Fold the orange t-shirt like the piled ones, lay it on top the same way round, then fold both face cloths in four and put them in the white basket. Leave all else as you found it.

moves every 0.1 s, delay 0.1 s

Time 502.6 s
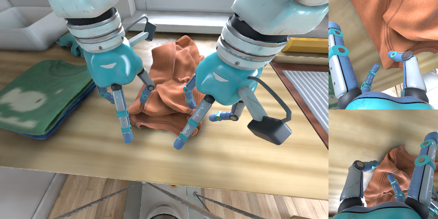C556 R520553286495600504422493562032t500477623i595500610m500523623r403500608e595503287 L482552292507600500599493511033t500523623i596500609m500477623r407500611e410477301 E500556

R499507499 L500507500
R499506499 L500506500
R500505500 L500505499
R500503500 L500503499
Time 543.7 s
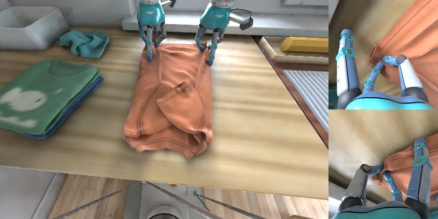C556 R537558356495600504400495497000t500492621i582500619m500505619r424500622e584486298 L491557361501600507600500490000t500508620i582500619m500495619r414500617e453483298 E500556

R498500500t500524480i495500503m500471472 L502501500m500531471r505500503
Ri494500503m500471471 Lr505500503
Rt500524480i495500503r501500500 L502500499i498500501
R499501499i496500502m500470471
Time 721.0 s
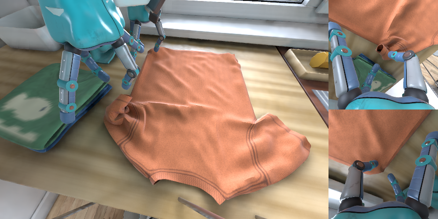C556 R489550344504600501408503539034t500476623i596500609m500524623r404500608e539484294 L477537293500600500591500458032t500524622i595500610m500479621r405500610e409464302 E500556

Lt500495499i501500499m500506498r500500501
Lt500499501i502500498m500499502r499500499
Lt500498499m500504499
Lt500492497i499500500m500512495r504500503
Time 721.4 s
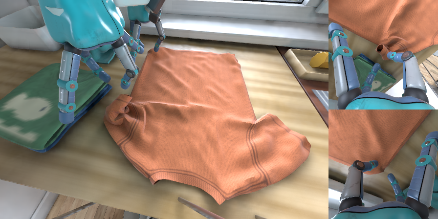C556 R489550344504600501408503539034t500476623i596500609m500524623r404500608e539484294 L477537293500600500591500458027t500521622i594500611m500481622r405500609e409464302 E500556

Lt500498500i502500498m500503499r499500500
Lt500496499i501500499m500506498r503500502
Lt500504502i504500496m500495503r498500498
Lt500497499i502500498m500505499r501500501
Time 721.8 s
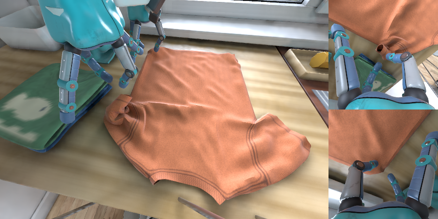C556 R489550344504600501408503539034t500476623i596500609m500524623r404500608e539484294 L477537293500600500591500458016t500517621i592500612m500487619r407500611e409464302 E500556

Lt500503502i504500496m500494503r497500498
Lt500498500i503500497m500502500r499500500
Lt500500502i505500496m500496503r499500499
Lt500497499i504500497m500504499
Lt500491496i501500499m500514493r503500502
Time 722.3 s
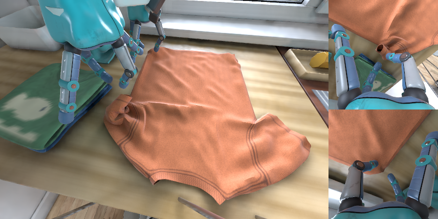C556 R489550344504600501408503539034t500476623i596500609m500524623r404500608e539484294 L477537293500600500591500458018t500517622i592500612m500486622r404500609e409464302 E500556

Lt500501500i502500498m500499500r499500499
Lt500497499i501500499m500504498r501500501
Lt500502503i502500498m500493504r498500498
Lt500498500i500500499m500502500r500500501
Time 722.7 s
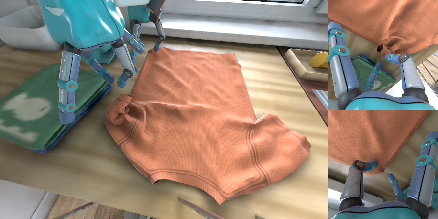C556 R489550344504600501408503539034t500476623i596500609m500524623r404500608e539484294 L477537293500600500591500458010t500514621i595500610m500490620r405500609e409464302 E500556

Lt500492496i496500504m500512494r504500503
Lt500498500i501500499m500501500r499500500
Lt500496499i498500502m500504498r502500502
Lt500504503i502500498m500494504r497500498
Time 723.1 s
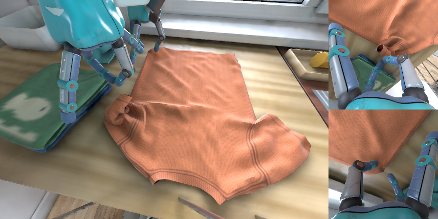C556 R489550344504600501408503539034t500476623i596500609m500524623r404500608e539484294 L477537293500600500591500458000t500508620i594500611m500496618r407500611e409464302 E500556

Lt500497498i499500501m500505498r501500501
Lt500504502i503500498m500494503r498500498
Lt500498500i501500500m500501500r500500499
Lt500501503i502500499m500496504r498500498
Lt500498499m500503499r499500500
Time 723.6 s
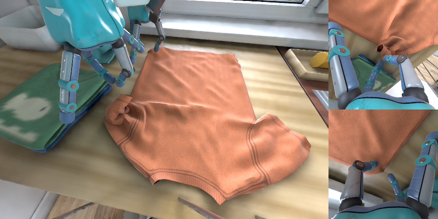C556 R489550344504600501408503539034t500476623i596500609m500524623r404500608e539484294 L477537293500600500591500458005t500510622i596500609m500493621r405500610e409464302 E500556

Lt500491495i497500502m500513492r502500502
Lt500497499i500500499m500503499r501500501
Lt500494497i497500502m500507496r502500502
Lt500501501i495500504m500498501r504500503
